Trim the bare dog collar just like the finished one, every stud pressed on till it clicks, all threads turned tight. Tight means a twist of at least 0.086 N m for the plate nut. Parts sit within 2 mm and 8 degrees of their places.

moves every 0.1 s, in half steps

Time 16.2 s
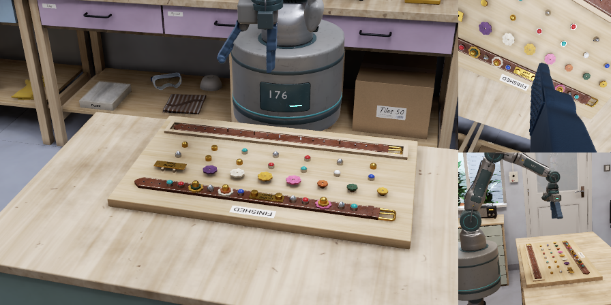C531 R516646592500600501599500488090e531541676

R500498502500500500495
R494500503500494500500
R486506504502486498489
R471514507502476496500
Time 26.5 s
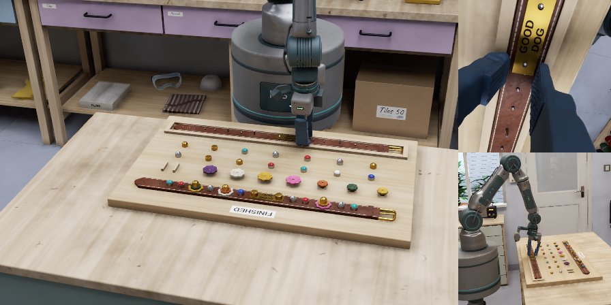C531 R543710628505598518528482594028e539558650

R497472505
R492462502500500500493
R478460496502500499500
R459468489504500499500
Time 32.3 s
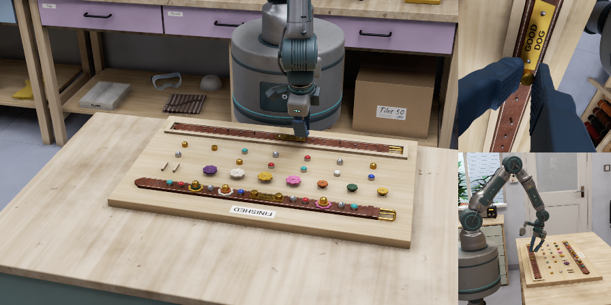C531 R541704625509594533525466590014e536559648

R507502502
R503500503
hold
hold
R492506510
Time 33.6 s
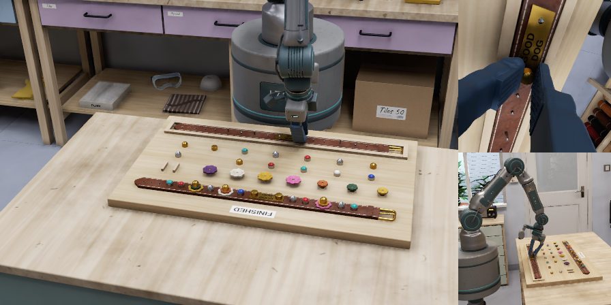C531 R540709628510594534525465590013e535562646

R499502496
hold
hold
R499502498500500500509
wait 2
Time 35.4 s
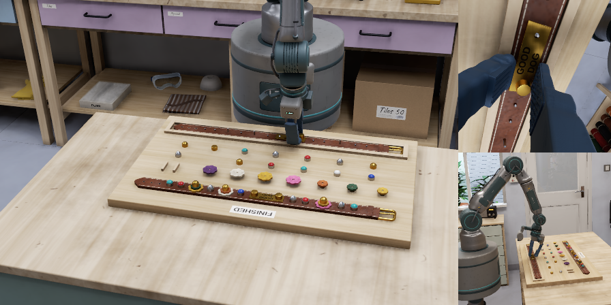C531 R537709628508596527525472593022e534560648

R542500480
R551500482
R536498495
R500498506
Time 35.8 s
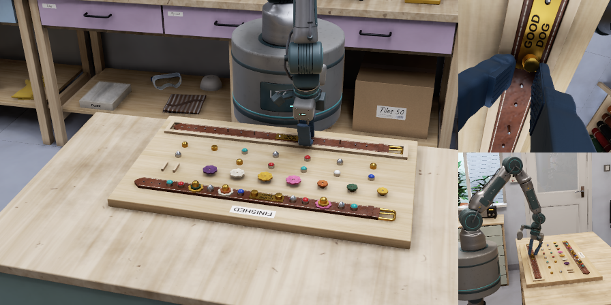C531 R544710626507596527526472593022e539560647

R461496519
R448498516
R466498503
R505500488
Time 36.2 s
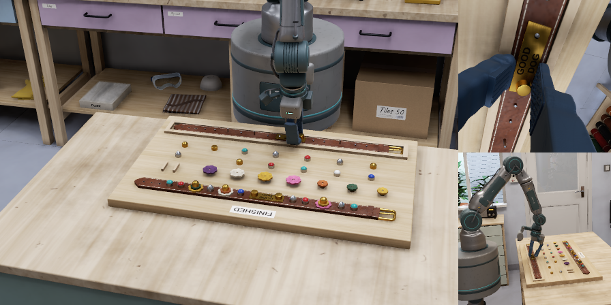C531 R537710628508596527525472593022e534560648

R542498480
R551498482
R536498495
R500498508
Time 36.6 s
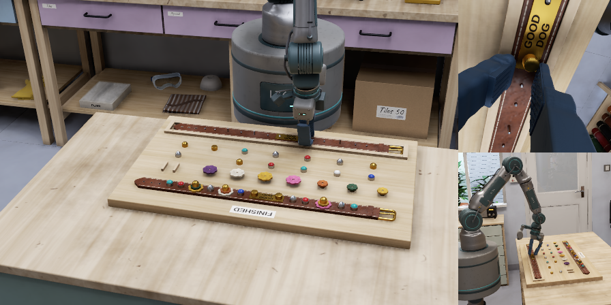C531 R544710626507596527526472593022e539560647

R461498519
R450498515
R466498503
R503500489
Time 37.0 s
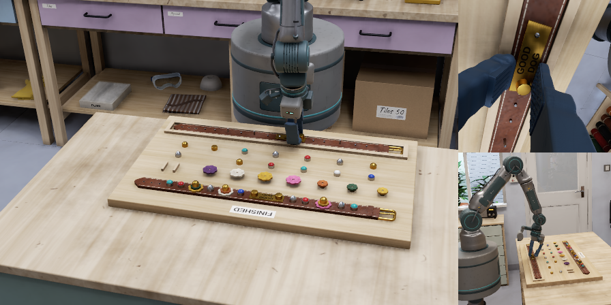C531 R537709628508596527525472593022e534560648

R540500481
R553498482
R537498492
R500498506
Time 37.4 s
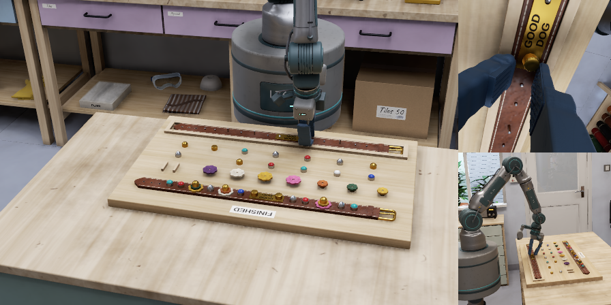C531 R544710626507596527526472593022e539560647

R461498519
R450498515
R466498503
R503498489
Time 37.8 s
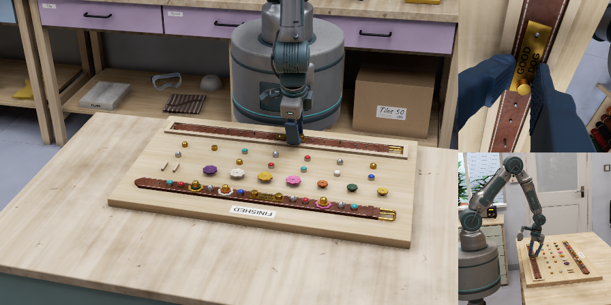C531 R537710628508596527525472593022e534560648

R540500481
R553500482
R537498492
R500498506
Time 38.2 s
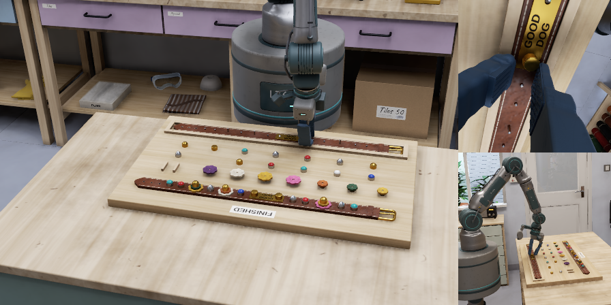C531 R544710626507596527526472593022e539560647

R461498517
R450498515
R466498503
R504498491
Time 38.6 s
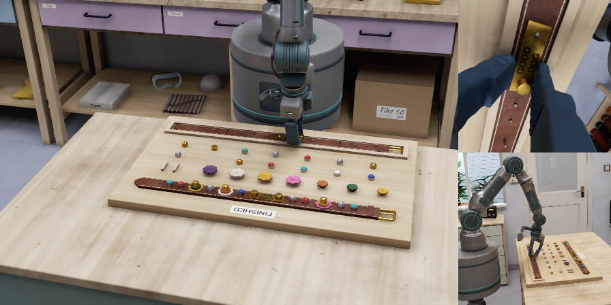C531 R537710628508596527525472593022e534560648

R537498482
R546500479
R531500486
hold
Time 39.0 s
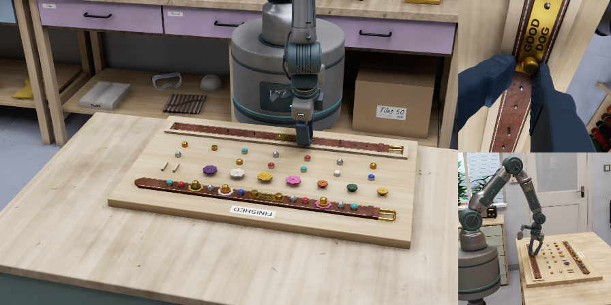C531 R543710626507596527526472592022e538561647

hold
hold
R506498500
R505498505
R483498513498500501500
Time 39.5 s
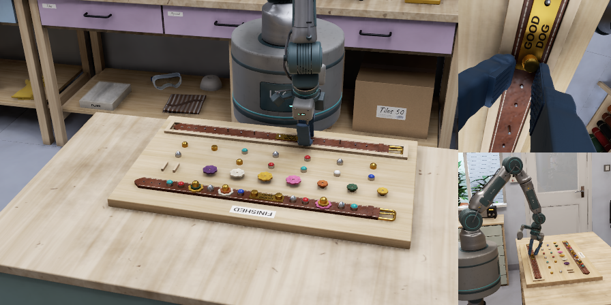C531 R544710626508596527526472592022e539560647

R455498516
R455498510
R482498495
R525498485
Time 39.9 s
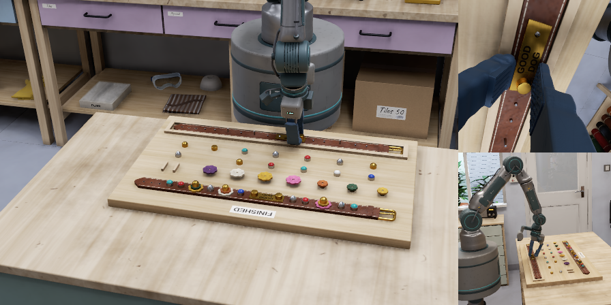C531 R537710628508596527526472593022e534560648

R553500480
R546500488
R521498501
R478496512
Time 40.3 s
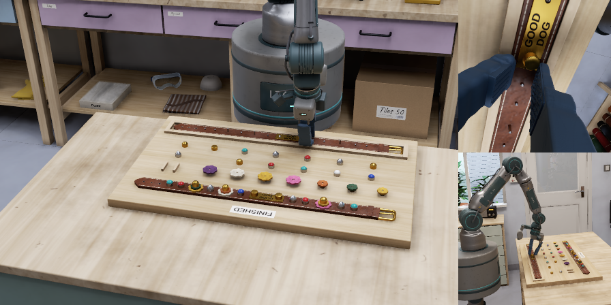C531 R544710626507596527526472592022e539560647

R451496517
R455498510
R482500496
R525500485
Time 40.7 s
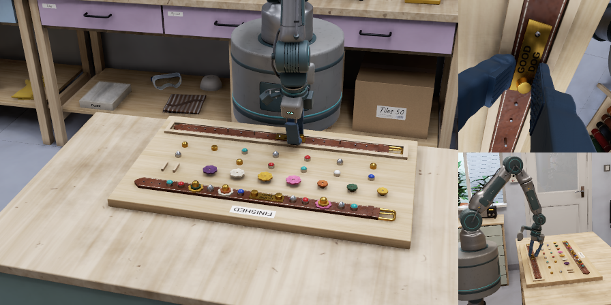C531 R537709628508596527526472593022e534560648

R552500478
R548498485
R520498499
R478498512
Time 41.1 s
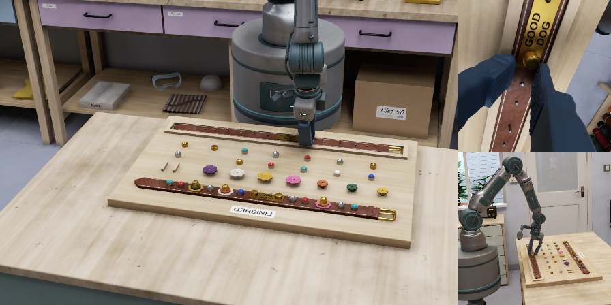C531 R544710626507596527526472592022e539560647

R451498519
R455498510
R482498495
R524498483
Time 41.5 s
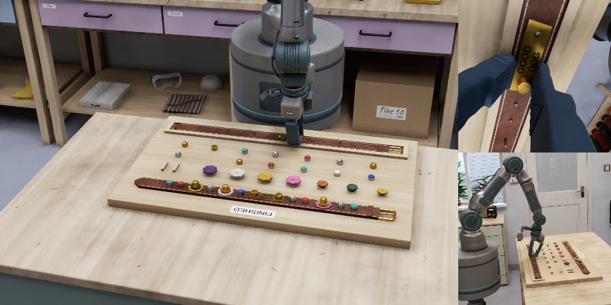C531 R537710628508596527526472592022e534560648

R552498478
R548500487
R521498501
R478498512
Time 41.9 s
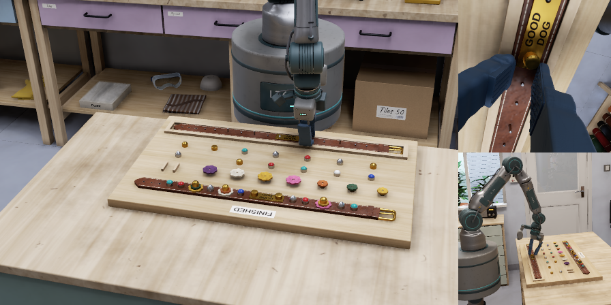C531 R544710626507596527526472592022e539560647

R451496517
R457498510
R482500496
R521500486
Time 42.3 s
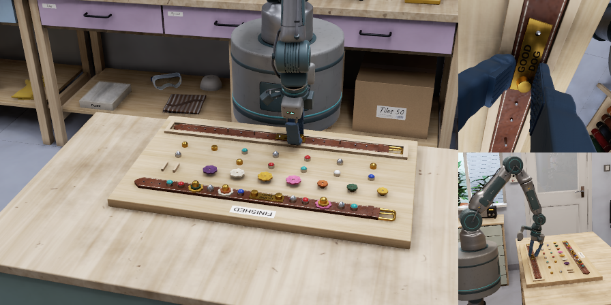C531 R537709628508596527526472593022e534560648

R544500480
R542500480
hold
hold
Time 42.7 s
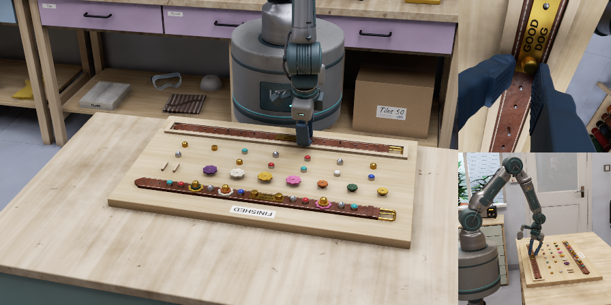C531 R543710626507596528526471592022e539561647

hold
hold
R506498498
R504496505
R480496512
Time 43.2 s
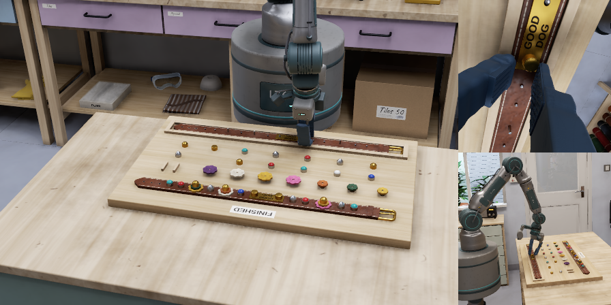C531 R544710626507596527526472592022e539560647

R455498516
R457500510
R482500496
R523498485
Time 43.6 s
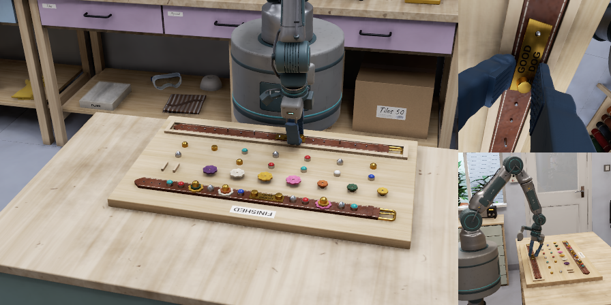C531 R537710628508596527526472593022e534560648

R548498479
R546498486
R522498498
R482498511
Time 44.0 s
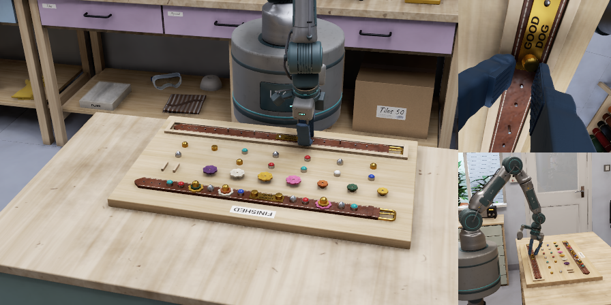C531 R544709626507596527526472593022e539560647

R455498518
R459498509
R484498494
R522500484
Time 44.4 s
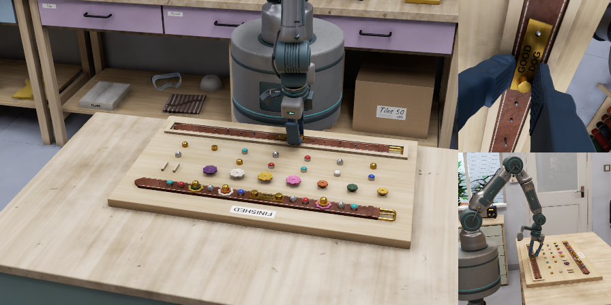C531 R537709628508596527526472593022e534560648

R549500481
R546500486
R522498498
R484498510
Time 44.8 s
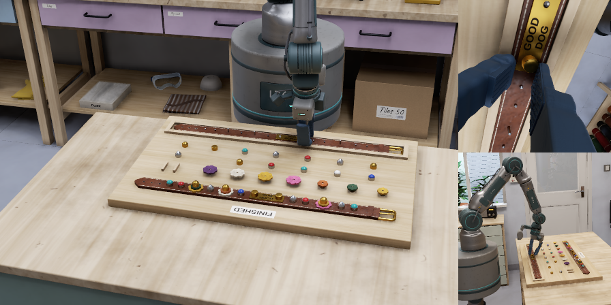C531 R544710626507596527526472592022e539560647

R457498518
R459498509
R482498496
R522498484
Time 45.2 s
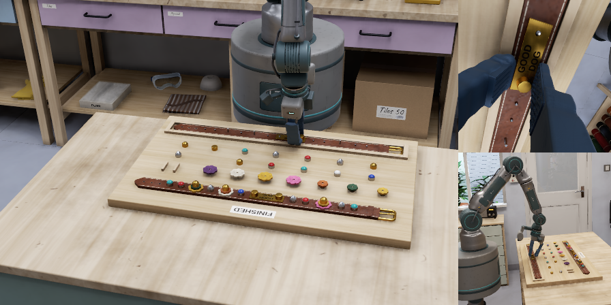C531 R537710628508596527526472593022e535560648

R549500481
R544500488
R521498501
R484498510
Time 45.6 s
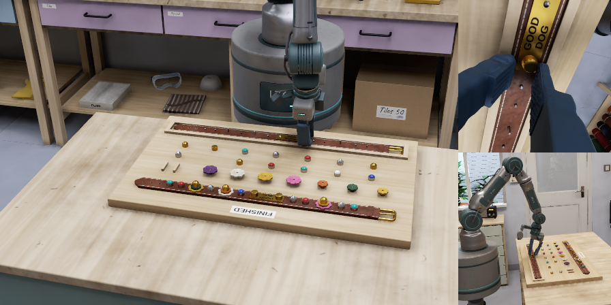C531 R544710626507596527526472592022e539560647

R455498518
R457498509
R482498496
R521498484
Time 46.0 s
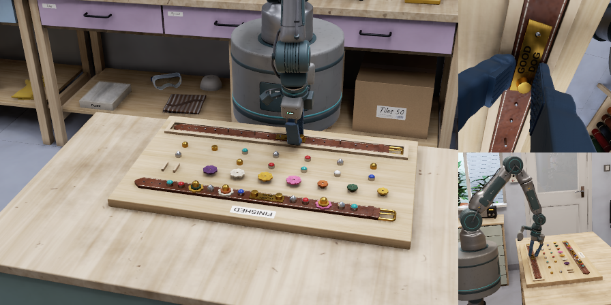C531 R537709628508596527526472593022e534560648

R544500480
R539500481
R522500488
hold
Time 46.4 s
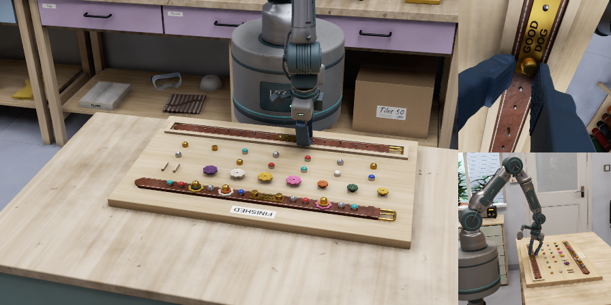C531 R543710626507596527526472592022e538561647

hold
hold
R504496499
R507492504
R507482504
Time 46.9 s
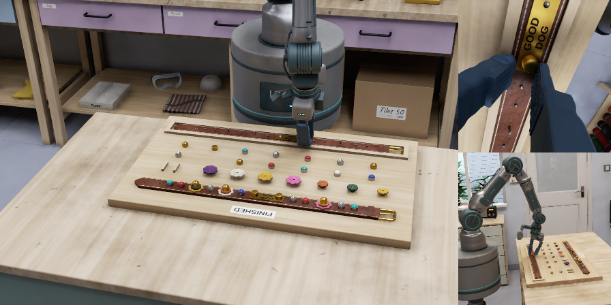C531 R544709626507596527526472592022e539560647

R501470504
R486464502
R471466502
R448474498502500499500
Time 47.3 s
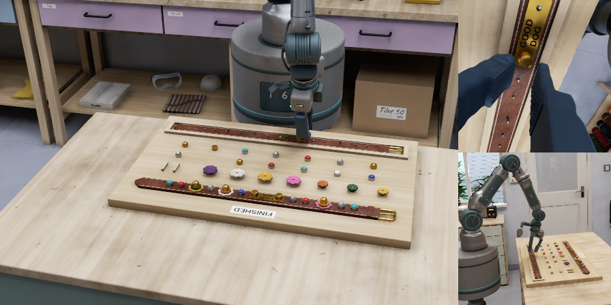C531 R542703626507596526526473593022e537556652

R428482493504500499500
R406490490504500499500
R395496489504500499500
R390498490
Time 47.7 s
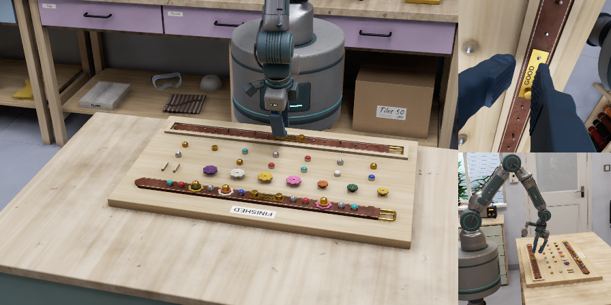C531 R525701624509595529526470592022e527557652

R389500489502500501500
R389498489502500501500
R391500488504500501500
R402502489
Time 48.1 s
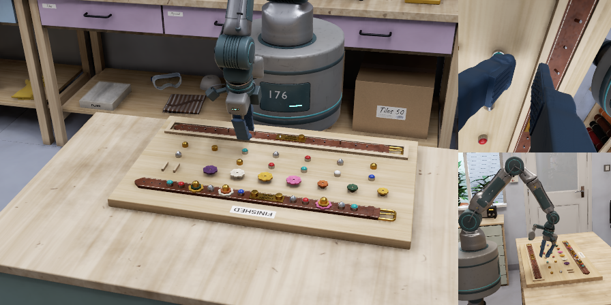C531 R502701622510595531526468591022e514560651

R417508492502500501500
R438510494502500501500
R457514495502498501500
R474512497502498501500
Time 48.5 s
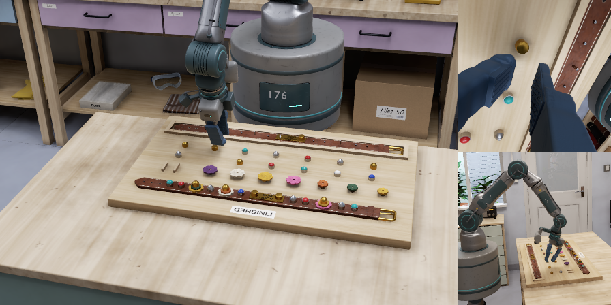C531 R488703620510594533525466590022e506565649

R487508499
R494502500
hold
hold
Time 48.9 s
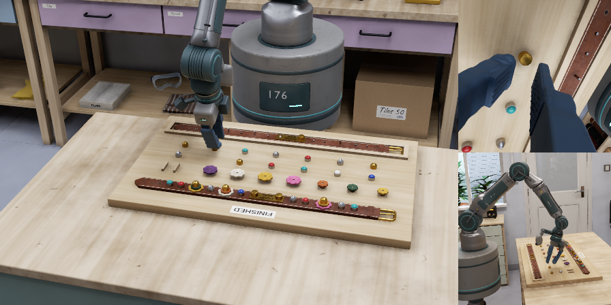C531 R486705620510594533525465590022e504567648

hold
hold
hold
R505498503
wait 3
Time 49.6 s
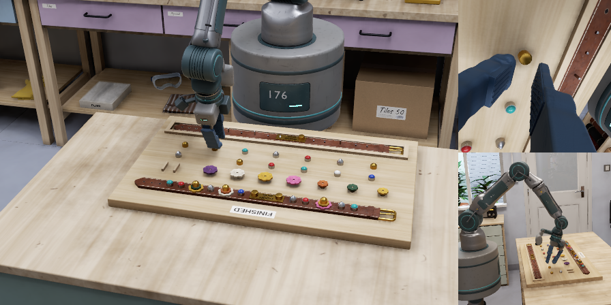C531 R487705620510594533525465590022e505567648

R494508510
R488520516
R490530515
R494530510
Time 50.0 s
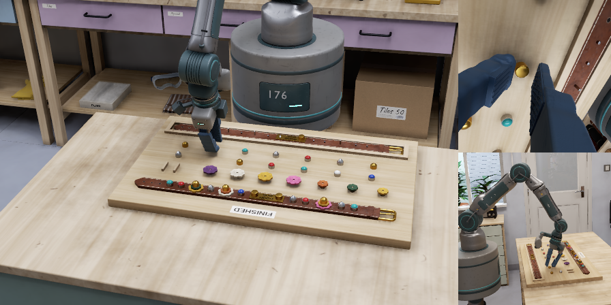C531 R485710622510594533525465590022e502569648

R501526504
R503520503
hold
R503510505502500499492
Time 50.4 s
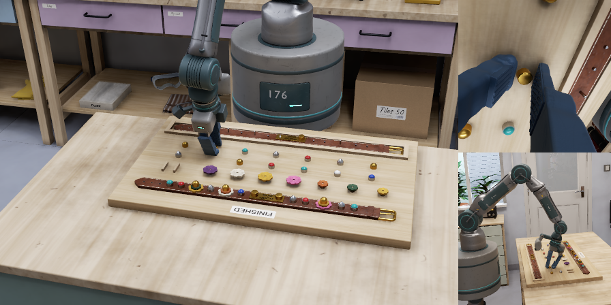C531 R484712622509594532525466591020e502571646

hold
hold
hold
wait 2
R503496503
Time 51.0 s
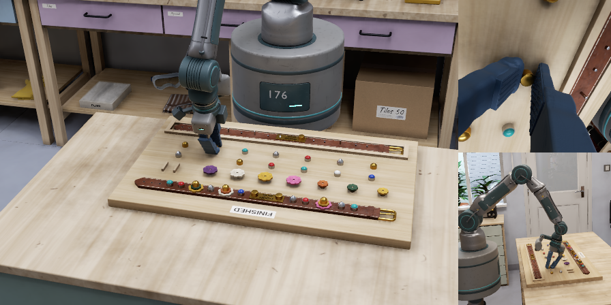C531 R484712622510594533525465590014e501571646

R503484505
R507468504
R511456503
R524454504
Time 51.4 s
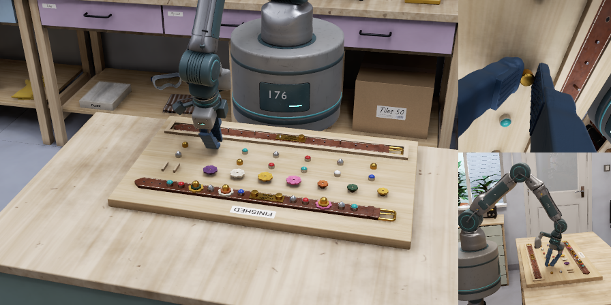C531 R485708622510594534525465590014e503568648

R537460507
R558470509
R573480512
R588490514
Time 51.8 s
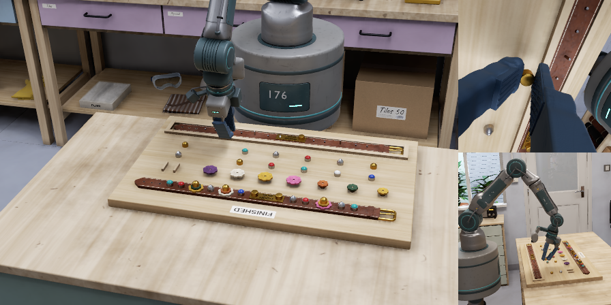C531 R495702624509594533525465590014e510562651

R597496516
R599498515
R599498515
R588500514
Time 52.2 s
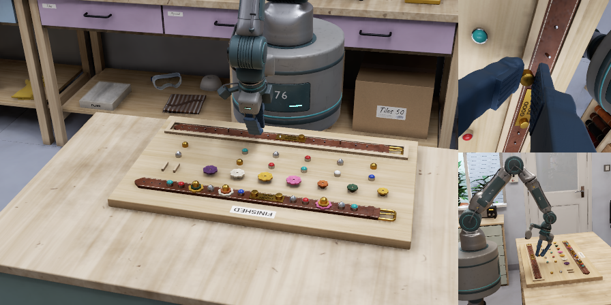C531 R514702626509594534525465590014e521559651

R575504511
R554508508
R539510506
R524510506
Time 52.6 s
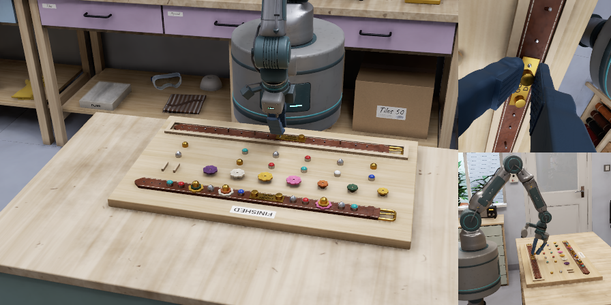C531 R527703628509594534525465590014e528558650

R516506504
R507502502
hold
hold
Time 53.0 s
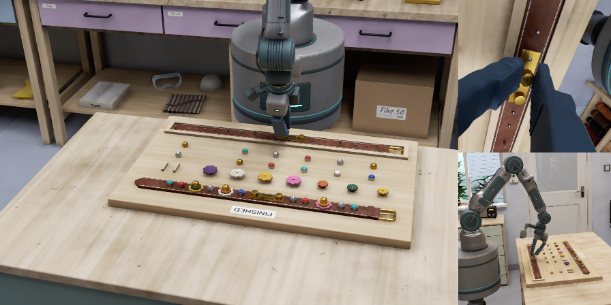C531 R529704628509594534525465590014e529559649

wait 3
R499498502
hold
R499498502
hold
hold
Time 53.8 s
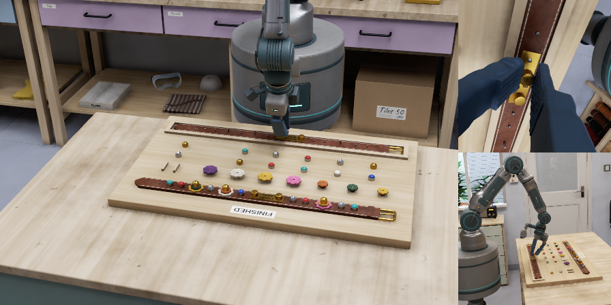C531 R528704628510594534525465590014e528559649

R493506512
R487514522
R489520520
R496516509
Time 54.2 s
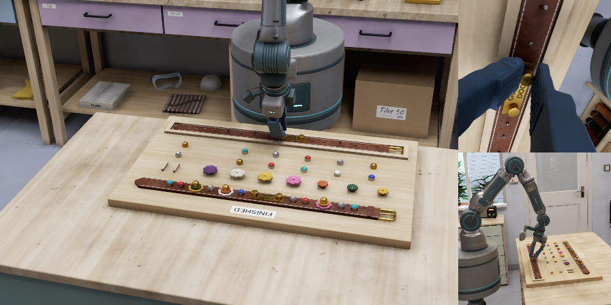C531 R526707631510594534525465590014e527560648

R501514504
R501510502
R500504500
R499502496
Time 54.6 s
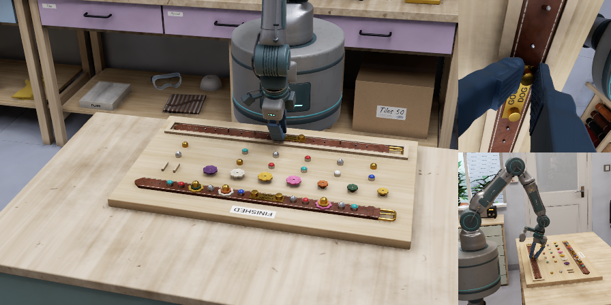C531 R527709631510594534525465590013e527561647

hold
R499502496
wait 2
R499502496498500501509
hold
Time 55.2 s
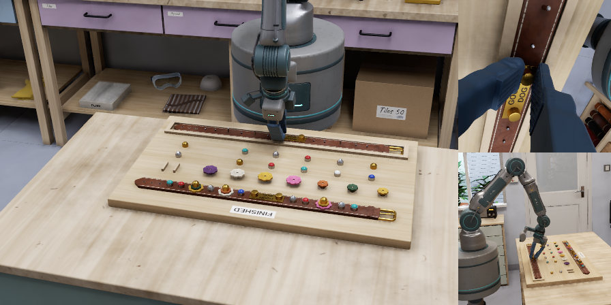C531 R527709631510593534525464590013e526562647

hold
hold
R506502492494500502500
R524500488485502504500
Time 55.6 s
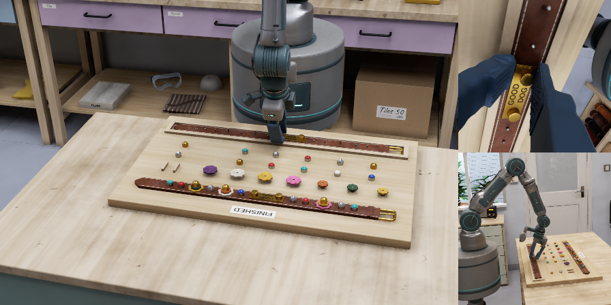C531 R527709631510594534525465590022e527562647

R530500488483502505500
R524498496
R496500507496500501500
R461498517
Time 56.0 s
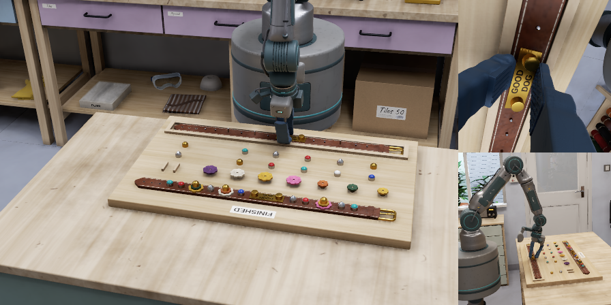C531 R530710630508596527526472592022e530559649

R448498516
R466498503
R503500489
R542498480
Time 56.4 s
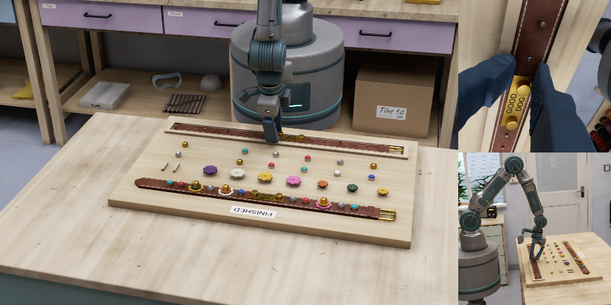C531 R524710632508596527526472592022e525559649

R553498481
R538498494
R498498509
R462498519
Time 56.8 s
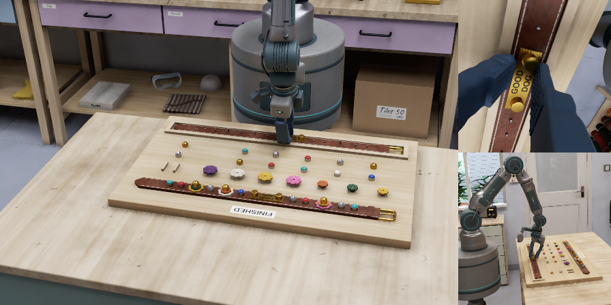C531 R530710630507596527526472592022e530559649

R450498516
R467498501
R503498487
R542500480
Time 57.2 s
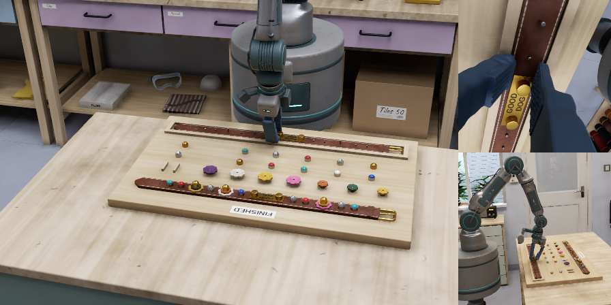C531 R524709632508596527526472592022e525559649

R553500481
R538498494
R498498509
R462496519
